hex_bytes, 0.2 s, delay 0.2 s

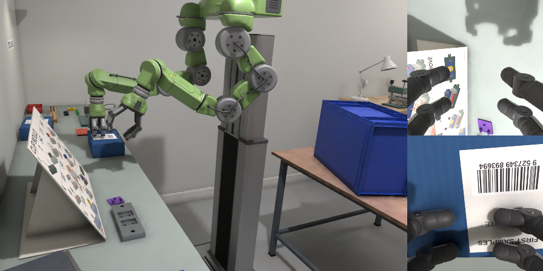R -454 448 1382, -3 100 -1, 42 0 -91, 34, tips 18 -25 130, 18 24 130, -18 25 130, -18 -25 130. L -288 342 1117, -45 86 -22, 79 50 36, 50, tips 19 33 147, 18 -33 147, -18 -33 147, -18 33 147. Base. Camera 505, 2 29 96, 100 -5 0

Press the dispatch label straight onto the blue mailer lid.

7F67F67EC800800800BA28008008008008008008008008008008008008047FC80580080080099F800800800800800800800800800800800800800800800
